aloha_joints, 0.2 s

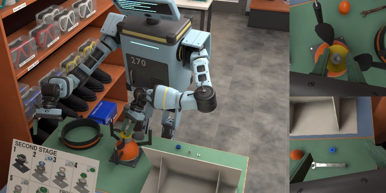R joints 59 18 -25 71 -145 77 -4, 671 -217 195, 55 22 -81, 38 -93 0, 110. L joints 86 36 -97 121 43 -71 -108, 439 81 164, 49 -20 -85, -36 -93 0, 34. Torso joints 512. Base. Camera 1529 845 1259, -71 -43 -56, -51 86 -1
[1.503, 0.629, -1.687, 2.108, 0.754, -1.240, -1.883, 0.31, 1.033, 0.307, -0.442, 1.248, -2.522, 1.337, -0.061, 1.00, 0.512, 0.000, 0.000, 0.000]

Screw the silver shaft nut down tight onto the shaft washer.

[1.521, 0.635, -1.677, 2.125, 0.777, -1.255, -1.886, 0.31, 1.032, 0.307, -0.442, 1.249, -2.522, 1.337, -0.061, 1.00, 0.512, 0.000, 0.000, 0.000]
